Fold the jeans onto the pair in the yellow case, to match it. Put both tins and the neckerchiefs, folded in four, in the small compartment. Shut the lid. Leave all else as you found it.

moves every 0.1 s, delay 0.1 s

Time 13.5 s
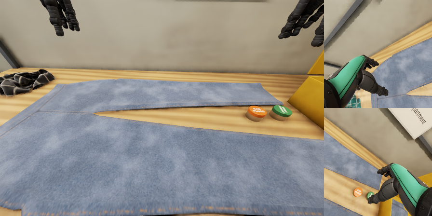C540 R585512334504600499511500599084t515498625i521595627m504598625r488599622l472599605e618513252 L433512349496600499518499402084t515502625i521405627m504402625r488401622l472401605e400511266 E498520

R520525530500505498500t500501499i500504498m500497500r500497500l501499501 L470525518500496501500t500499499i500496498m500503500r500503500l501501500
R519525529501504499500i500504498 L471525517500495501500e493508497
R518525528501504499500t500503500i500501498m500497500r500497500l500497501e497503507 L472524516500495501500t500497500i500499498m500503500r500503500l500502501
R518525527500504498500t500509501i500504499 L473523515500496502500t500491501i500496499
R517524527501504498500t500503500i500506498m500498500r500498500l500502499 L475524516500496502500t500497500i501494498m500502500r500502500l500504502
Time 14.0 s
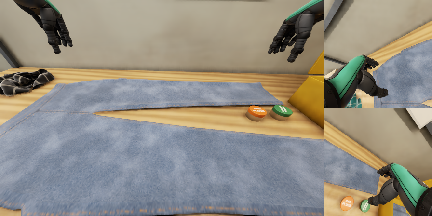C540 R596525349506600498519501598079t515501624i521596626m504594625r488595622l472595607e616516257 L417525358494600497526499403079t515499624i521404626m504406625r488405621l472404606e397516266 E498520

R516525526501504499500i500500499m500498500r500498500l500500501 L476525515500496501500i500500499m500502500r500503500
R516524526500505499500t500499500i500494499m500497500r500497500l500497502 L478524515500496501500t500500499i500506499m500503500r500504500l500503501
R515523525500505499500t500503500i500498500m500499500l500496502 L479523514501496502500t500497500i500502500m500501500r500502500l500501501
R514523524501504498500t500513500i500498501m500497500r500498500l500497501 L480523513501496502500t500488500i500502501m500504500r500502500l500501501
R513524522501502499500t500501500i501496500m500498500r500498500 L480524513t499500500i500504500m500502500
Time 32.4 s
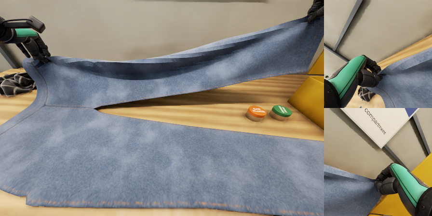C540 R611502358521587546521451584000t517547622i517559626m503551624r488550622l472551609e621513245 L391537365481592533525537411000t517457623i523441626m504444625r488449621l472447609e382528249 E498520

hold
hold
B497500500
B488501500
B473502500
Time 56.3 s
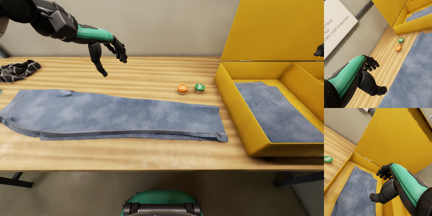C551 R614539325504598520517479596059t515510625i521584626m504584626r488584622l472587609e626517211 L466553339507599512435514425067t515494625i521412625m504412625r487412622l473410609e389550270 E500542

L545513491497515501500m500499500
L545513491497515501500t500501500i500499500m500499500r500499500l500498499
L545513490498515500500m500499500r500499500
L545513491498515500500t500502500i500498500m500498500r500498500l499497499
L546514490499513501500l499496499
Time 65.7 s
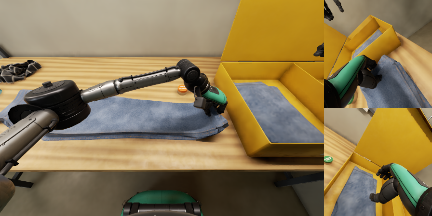C551 R614540325504598520517479596059t515510625i521584626m504584626r488584622l472587609e626517211 L548591320511599500401511500002t517456621i522439625m503440625r488443622l473442610e438552297 E500542

L498495500499501498500
hold
L500500500500500500500
hold
hold
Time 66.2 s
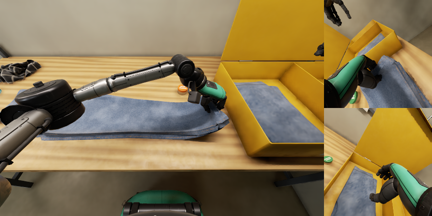C551 R614539325504598520517479596059t515510625i521584626m504584626r488584622l472587609e626517211 L547588320514599500401514500002t516456621i521439625m503440625r488444622l473442610e437552297 E500542

hold
L492491500500500497500
L484482500500500495500
L478478500500500494500
L477479500500500494500
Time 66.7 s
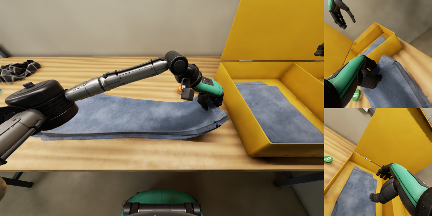C551 R614539325504598520517479596059t515510625i521584626m504584626r488584622l472587609e626517211 L542582321520598500402520500002t516456621i521439625m503440625r488444622l473442610e430552295 E500542

L476481501500500494500
L475482502499500495500
L473483502499500495500
L472483501500500494500e473499489
L470484501500500495500
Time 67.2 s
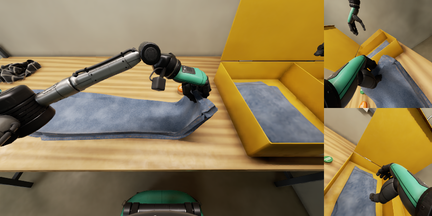C551 R614539325504598520517479596059t515510625i521584626m504584626r488584622l472587609e626517211 L528572321530595501405530500002t517456621i521439625m503440625r488444622l473442610e416553290 E500542

L468484502499500497500
L466484502499500497500
L464484502500500497500
L462485502500501497500
L460486502499501497500
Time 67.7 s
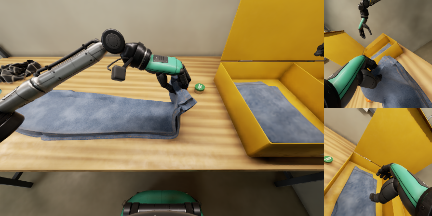C551 R614539325504598520517479596059t515510625i521584626m504584626r488584622l472587609e626517211 L510564322536593501407536500002t517456621i521439625m503440625r488444622l473442610e402552282 E500542

L460487503499500497500e475495480
L460489502500500497500
L461492502500500497500
L462496502499500497500
L463500503499500498500
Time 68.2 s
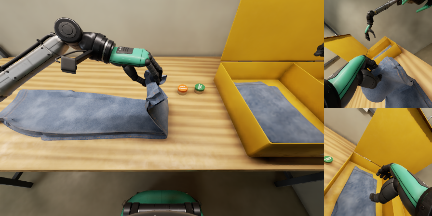C551 R614539325504598520517479596059t515510625i521584626m504584626r488584622l472587609e626517211 L489559324542591500409542500002t517456621i521439625m503440625r488444622l473442610e390551271 E500542

L463503503500500499500
L464508502500500499500
L464511502e486496479
L464514502499500499500e487494480
L465516502500500499500e489497481
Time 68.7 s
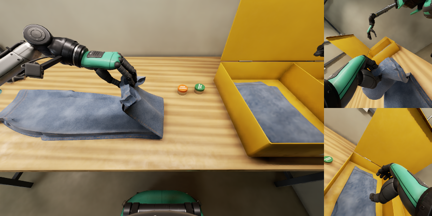C551 R614539325504598521517479596059t515510625i521584626m504584626r488584622l472587609e626517211 L469564325545590501410545499002t517456621i521439625m503440625r488444622l473442610e382550260 E500542

L466518503500499499500e492499484
L467519502
L468518502500500499500
L470518501500500499500
L473518502
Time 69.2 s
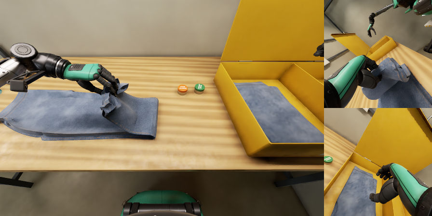C551 R614540325504598520517479596059t515510625i521584626m504584626r488584622l472587609e626517211 L452574326547588501412547499002t517456621i521439625m503440625r488444622l473442610e379549252 E500542

L474519501
L475521501499499500500
L475522501
L476522501
L478521501
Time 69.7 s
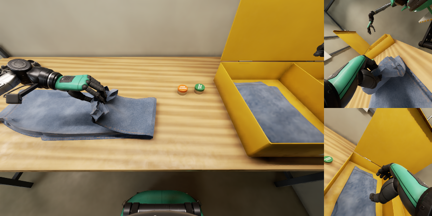C551 R614540325504598520517479596059t515510625i521584626m504584626r488584622l472587609e626517211 L439585327547588501412547497002t517456621i521439625m503440625r488444622l473442610e378550248 E500542

L482519501
L485517500500499501500
L487515500
L488513500
L490511500e500500502
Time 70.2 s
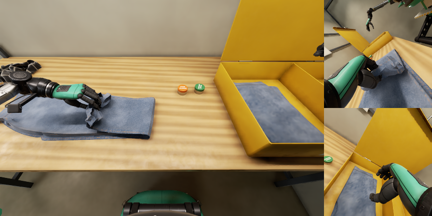C551 R614540325504598520517479596059t515510625i521584626m504584626r488584622l472587609e626517211 L430594327547588501412547496002t517456621i521439625m503440625r488444622l473442610e378552248 E500542

L492511500
L493509501
L495508500
hold
L499501500
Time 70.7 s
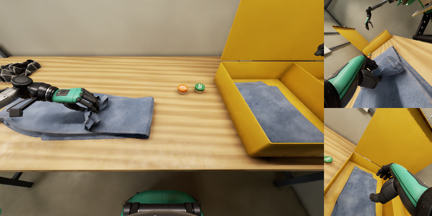C551 R614539325504598520517479596059t515510625i521584626m504584626r488584622l472587609e626517211 L427599327547588501412547496002t517456621i521439625m503440625r488444622l473442610e379553248 E500542

hold
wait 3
L496499500500500504500
L492499500500500507500t502479490i499517493
L491499500500500507500t501483493i499515495m501508497
L494499499500500506500t501485493i499514495m501507497
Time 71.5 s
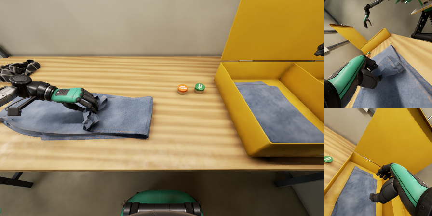C551 R614539325504598520517479596059t515510625i521584626m504584626r488584622l472587609e626517211 L425599328541591501409541496002t517456621i521439625m503440625r488444622l473442610e378551248 E500542

L496499499500500505500t500490496i499511496m501506498r500499500l499499500
L496499500500500505500t499502501i499505499m501502499r500496500l499496500
L497499500500500504500t499513503i500498500m501497500r500492499l500494499
L498499500500500504500i500499500m500499500r500495499
L498499500500500505500t499516501i500492500m500493500r500492500l500492500
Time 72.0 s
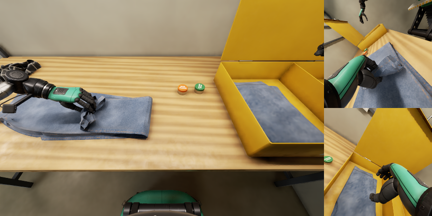C551 R614539325504598520517479596059t515510625i521584626m504584626r488584622l472587609e626517211 L423599327533594501406533497011t516464624i521439625m504438625r488438622l473438609e378550248 E500542

L498499500500500505500t499508501i500498500m500499500r500498500l500497500
L499499500500500505500t500507500i500494500m500494500r500494500l500493500
L498499500500500505500t500501500i500498500m500498500r500498500l500497500
L498499500500500504500t500504500i500493500m500492500r500492500l500492500
L497499500499500504500t500500499i500499500m500498500r500498500l500498500
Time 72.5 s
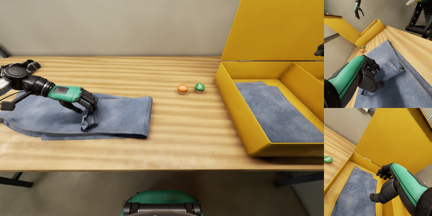C551 R614539325504598520517479596059t515510625i521584626m504584626r488584622l472587609e626517211 L421598328524597501403524496029t515476625i521432625m504432625r488432622l473430609e377549248 E500542

L497498500499500505500t500505500i500494500m500494500r500494500l500494500
L495498500500500505500t500501500i500499500m500499500r500499500l500499500
L493499499500500504500t500507500i500493500m500494500r500493500l500493500
L490500499500499503500t500502500i500498500m500499500r500498500l500498500
L487499500500499502500t500506500i500494500m500494500r500494500l500494500
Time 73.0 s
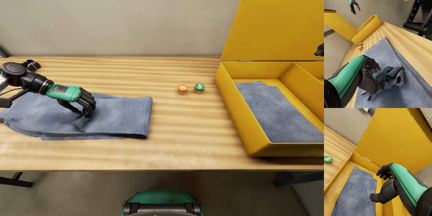C551 R614539325504598520517479596059t515510625i521584626m504584626r488584622l472587609e626517211 L418598327516599501401516496041t515481624i521425626m504425626r488424622l473422609e377547248 E500542

L484499501500499502500t500501500i500499500m500498500r500499500l500499500
L482499501500499502500t500504500i500496500m500495500r500496500l500496500
R500500500 L481499500500499502500t500502500i500499500m500499500r500499500l500499500
L481499500500499503500t500504500i500497500m500497500r500497500l500497500
L481498501500498503500t500502500
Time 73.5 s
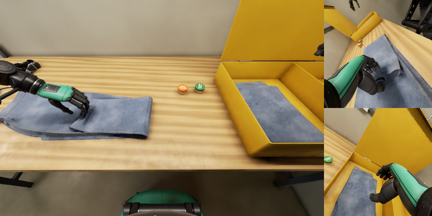C551 R614539325504598520517479596059t515510625i521584626m504584626r488584622l472587609e626517211 L409598328512599501401513494050t515486624i521421626m504420626r488420622l473418609e377546247 E500542

L482495501500496502500t501504500i500496500m500496500r500496500l500496500
L483491501500495501500t501502500i500498500m500498500r500498500l500498500
L483485501500494500500t500504500i500496500m500496500r500496500l500498500
L483480502500494500500t500502500i500498500m500498500r500498500l500499500
L483475502499494501500t500504500i500495500m500496500r500496500l500498500
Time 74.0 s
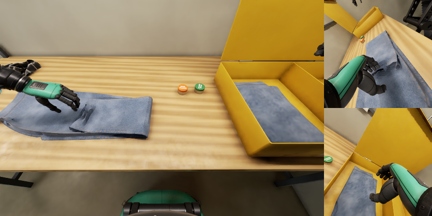C551 R614539325504598520517479596059t515510625i521584626m504584626r488584622l472587609e626517211 L399593328510599502402510486059t515490625i521416626m504416626r488416622l473414609e376543245 E500542

L483470502499493501500t500502500i500498500m500498500r500498500l500497500
L483467503500493501500t500505500i500496500m500496500r500495500l500498500
L484468502500494501500i500497500l500498500
L490479501l500498499
L496493500500499500500
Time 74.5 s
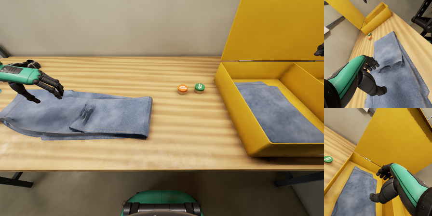C551 R614539325504598520517479596059t515510625i521584626m504584626r488584622l472587609e626517211 L390577330508600503404509474069t515495625i521411626m504411626r488410622l473410609e375540245 E500542

Le500497499
L500500500
hold
hold
B501505500
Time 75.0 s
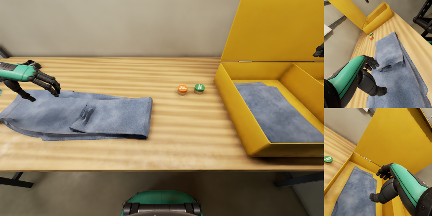C550 R614540326504598520517479596059t515510625i521584626m504584626r488584622l472587609e626517212 L390577330509600502404509474070t515496625i521411626m504411626r488410622l474412610e375540245 E500542

B503516500
B504528500
B505538500
B507546501
B508553501
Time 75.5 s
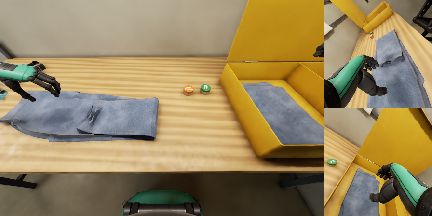C551 R614540326504598520517479596059t515510625i521584626m504584626r488584622l472587609e623517212 L390577330508600502404509474070t515496625i521411626m504411626r488410622l474412610e372540246 E500542

B509558501
B510561500
B510561501
B509559501
B508555501
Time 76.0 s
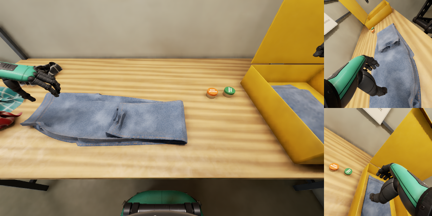C551 R614540325504598520517479596059t515510625i521584626m504584626r488584622l472587609e623517212 L390577330509600502404509474070t515496625i521411626m504411626r488410622l474412610e372540245 E500542

B507549500
B506541500
B505531500
B503520501
hold
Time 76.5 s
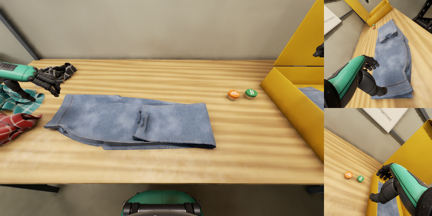C551 R614539326504598520517479596059t515510625i521584626m504584626r488584622l472587609e627517212 L390578330509600502404509474070t515496625i521411626m504411626r488410622l474412610e375540245 E500542

hold
hold
hold
hold
hold
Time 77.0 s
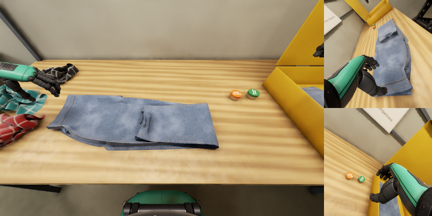C550 R614540326504598520517479596059t515510625i521584626m504584626r488584622l472587609e626517212 L390577330508600502404509474070t515496625i521411626m504411626r488410622l474412610e374540245 E500542

hold
hold
L496513506500504501500t500499500i500501500m500501500r500502500l499497499
L491527512500509502500t500495500i500502500r500503500l499499500
L490532514499511502500t500498500m500502500r500502500
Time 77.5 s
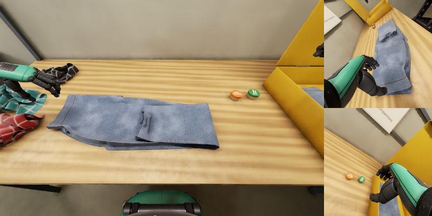C550 R614540326504598521517479596059t515510625i521584626m504584626r488584622l472587609e626517212 L388581332508600502403508478069t515495625i521411626m504411626r488411622l473412610e377543250 E500542

L491528512499510503500t500495500i500502500r500503500l499500500
L493524508500510503500t501487499i500507500m500505499
L496520505500510503500t500499500i500501500m500501500
L498517502500506502500t500496500i500504500m500503500
L498515502t499506500i500499500m500500501
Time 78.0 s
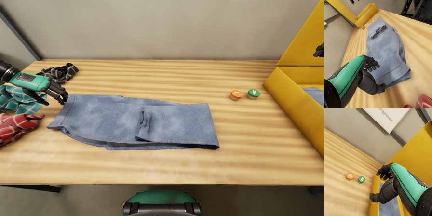C551 R614540326504598520517479596059t515510625i521584626m504584626r488584622l472587609e626517212 L385595336504600500400504497056t515487624i521416626m504415625r488414622l472412610e383549261 E500542

L498513501
L499511500t500503500r500501500l500501500
L499509500t500501500
L500507500m500500499
hold
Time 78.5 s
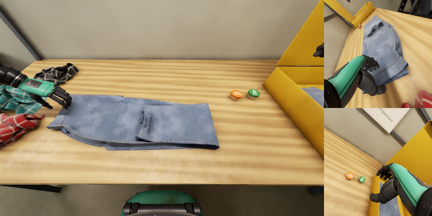C551 R614540326504598520517479596059t515510625i521584626m504584626r488584622l472587609e626517212 L384601337504600500400504497060t515491624i521416626m504415626r488415622l473413610e384550262 E500542

hold
hold
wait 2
L501503500
L502506500500500499500
L502507500500500498500
